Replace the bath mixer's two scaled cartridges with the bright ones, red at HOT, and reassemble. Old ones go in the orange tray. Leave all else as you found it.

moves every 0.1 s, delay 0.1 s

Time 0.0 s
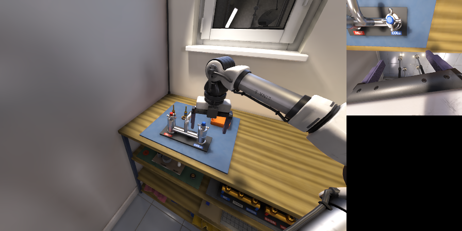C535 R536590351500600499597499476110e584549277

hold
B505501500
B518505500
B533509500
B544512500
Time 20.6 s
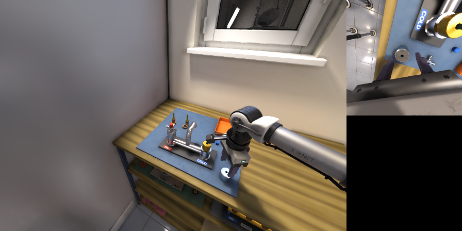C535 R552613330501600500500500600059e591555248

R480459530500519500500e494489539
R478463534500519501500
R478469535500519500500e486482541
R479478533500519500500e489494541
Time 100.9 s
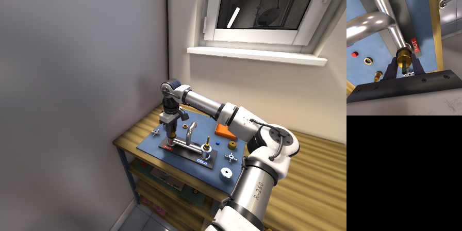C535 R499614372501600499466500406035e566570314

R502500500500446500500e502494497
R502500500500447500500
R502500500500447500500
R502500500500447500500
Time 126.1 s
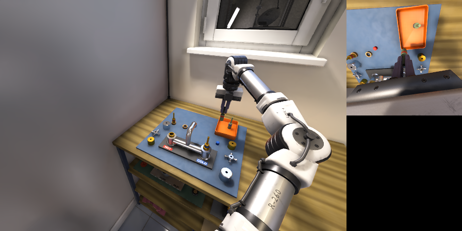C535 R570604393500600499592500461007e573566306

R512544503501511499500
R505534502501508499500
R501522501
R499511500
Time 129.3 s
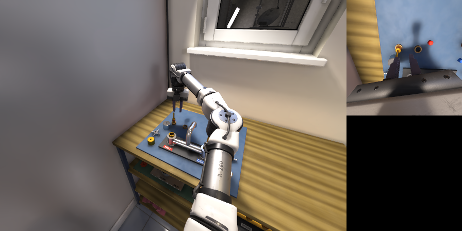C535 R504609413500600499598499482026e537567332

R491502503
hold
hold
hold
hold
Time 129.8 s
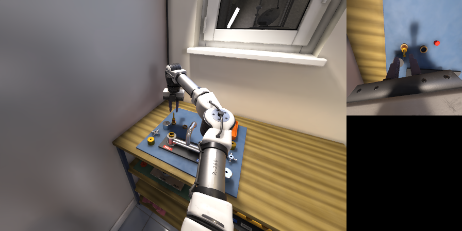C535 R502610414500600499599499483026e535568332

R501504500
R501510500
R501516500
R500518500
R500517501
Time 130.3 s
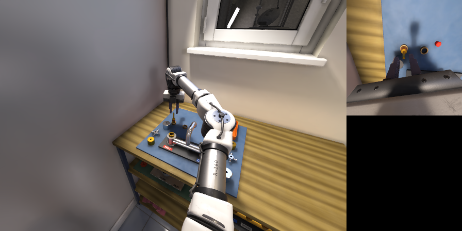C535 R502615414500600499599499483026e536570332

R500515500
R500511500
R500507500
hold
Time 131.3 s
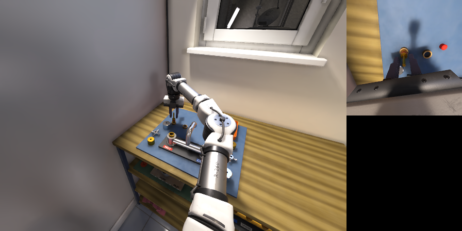C535 R502620414500600499599499483022e537573333

hold
hold
hold
hold
R500496500
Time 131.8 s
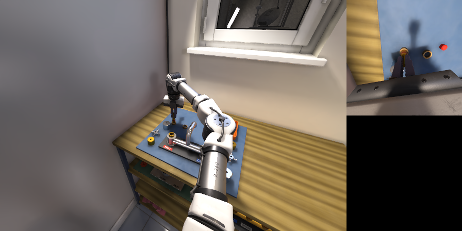C535 R502620414500600499599499483007e537573333

R500488500
R500476497501498500500
R499465491501495500500
R499461480500491500500
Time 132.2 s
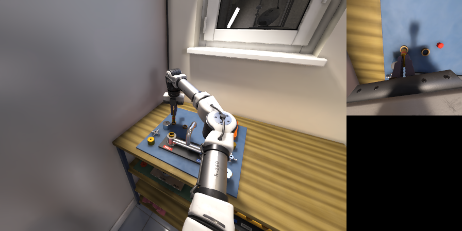C535 R502609412500600500599500488007e538569331

R498464468499488500500
R498471458499487500500
R497478453500487500500
R496483450500487500500e533487476
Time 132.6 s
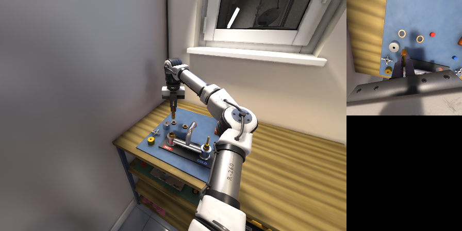C535 R501599397501600500600499505007e550562324

R496488448499486501500e531484474
R497494450499486501500
R497501455499486500500
R498509467499488500500
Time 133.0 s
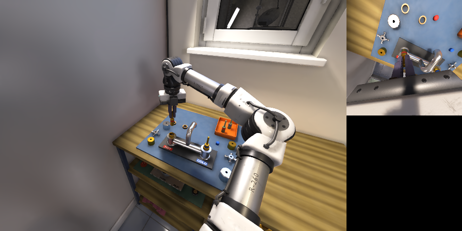C535 R500596375501600500596499527007e562558314

R498515482499490500500
R499514493499493500500
R500508498
hold
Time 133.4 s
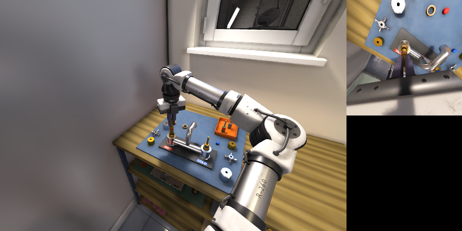C535 R499601371501600499594499535007e565561313

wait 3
R499501500
R499504501
R499506501
R500508500
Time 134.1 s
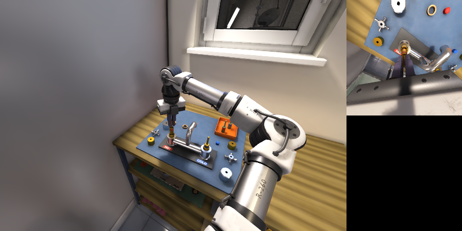C535 R499602372501600499594500534007e565562313

R500511500
R500514500
R500520500
R500524500
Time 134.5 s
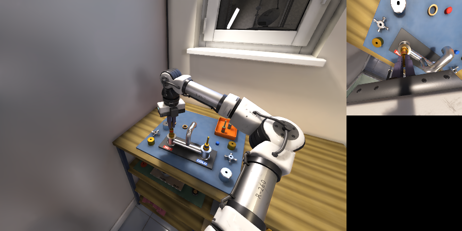C535 R499605372501600500594499534007e565563314

R500526500
R500526501
R500520500
R500513500
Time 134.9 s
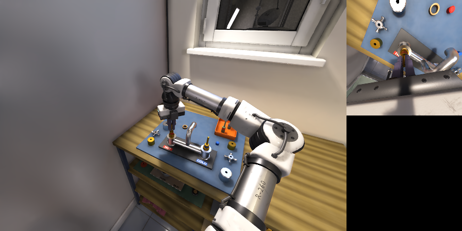C535 R499608372501600500594499534007e566565314

R500507500
R500504500
R500503500
hold
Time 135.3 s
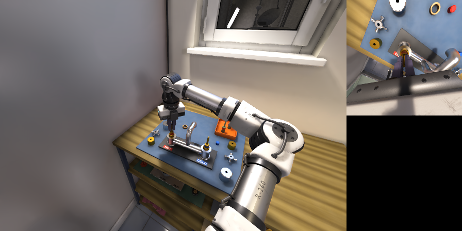C535 R499608372501600500594499534007e566565313

hold
R500502500499499501540
R500502500499499501540
R500502500499500500540
R500502500500500500540
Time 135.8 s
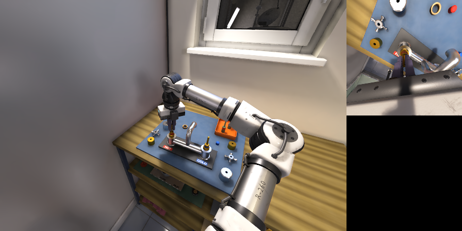C535 R499608372500600500594500535007e566565313

R500502500500500500540
R500500500500500500531
hold
hold
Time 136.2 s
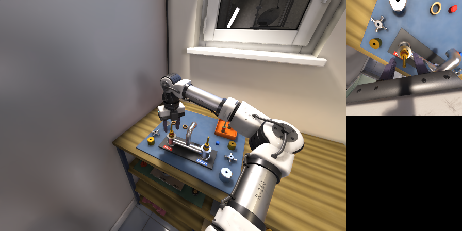C535 R499608372500600500594500535051e566565313

hold
hold
R500495500
R500486500
R499476500
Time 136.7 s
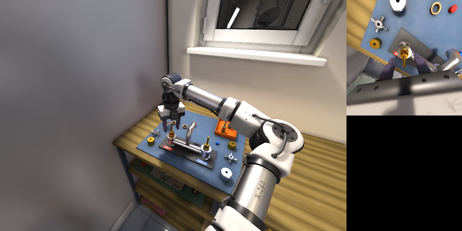C535 R499607372500600500594500535051e565564313

R497470500
R489473500
R478483501
R466496502
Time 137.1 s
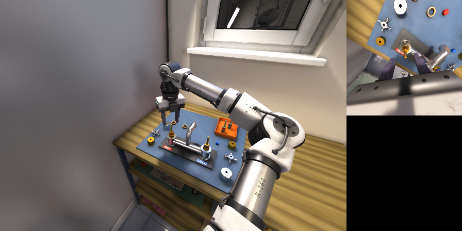C535 R494595372500600500594500535051e561558315

R457509502
R456521502
R463533502
R473542502
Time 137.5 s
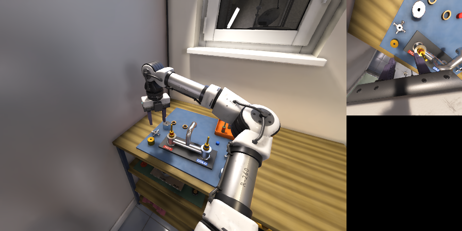C535 R479601373501600500594499535051e551560323

R483547501
R490543500
R496533500
R499520500
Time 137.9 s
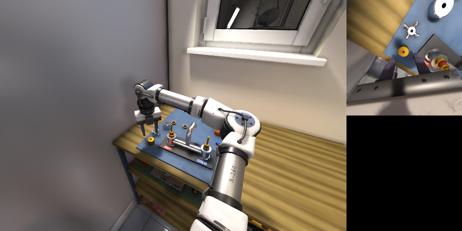C535 R472619373501600499594499535051e549569326

R500509500
hold
hold
R501504500
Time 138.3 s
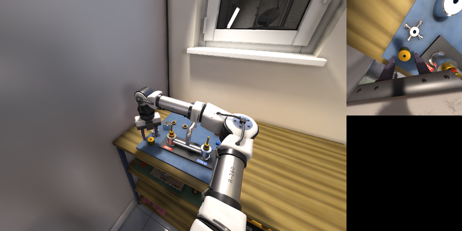C535 R472623373501600500594500535051e549570326

R501510500
R500515500
R500516500
R500513500
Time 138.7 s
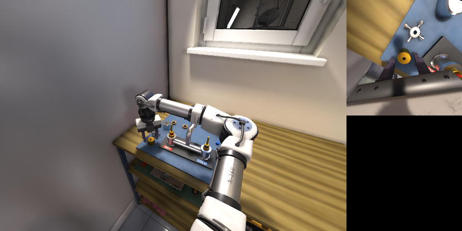C535 R472628373500600500594500535051e550572327

R500509501
hold
R500501500
hold
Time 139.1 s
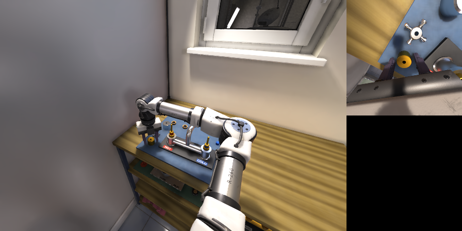C535 R472631373500600500594500535051e550574327

hold
R500500500500500500460
R500500500500500500460
R500500500500500500460
hold
R500500500500500500460
R500500500500500500465
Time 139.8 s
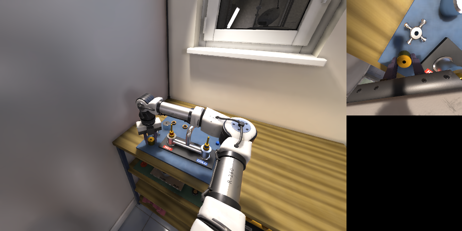C535 R472631373500600500594500535035e550574327

R500499500
R500490500500498500500
R500478500500495500500
R502463500500493500500
R506453500499493500500
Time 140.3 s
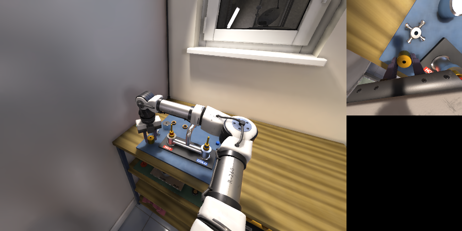C535 R473622373500600500591500540035e549570326

R513448500500492500500
R520450499500492500500
R530456498500492500500
R538463498500492500500
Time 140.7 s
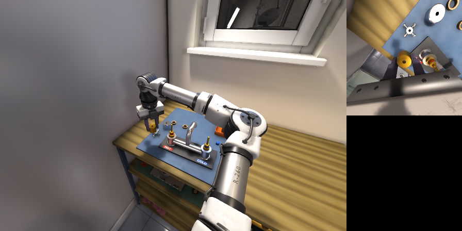C535 R479603373500600500587500549035e553561322

R542474497500491500500
R541484498500491499500
R532499498500492499500
R520512499500492500500
